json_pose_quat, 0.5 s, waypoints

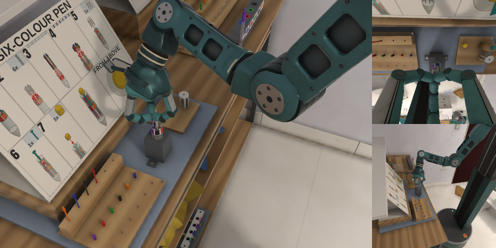R 491 -77 145, -1 -1 -100, -44 -90 1, 1, tips 0 -8 137, 8 4 137, -7 4 137. Base. Camera 146 419 760, 32 -61 -73, -89 -46 0
{"arm": {"position": [0.491, -0.077, 0.145], "rotation": [0.006, 0.974, -0.228, -0.001], "gripper": 0.001, "thumb": [0.000, -0.008, 0.137], "index": [0.008, 0.004, 0.137], "middle": [-0.007, 0.004, 0.137]}, "base": [0.000, 0.000, 0.000]}

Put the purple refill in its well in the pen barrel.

{"arm": {"gripper": 0.009, "thumb": [0.000, -0.014, 0.137], "index": [0.012, 0.007, 0.137], "middle": [-0.012, 0.007, 0.137]}}
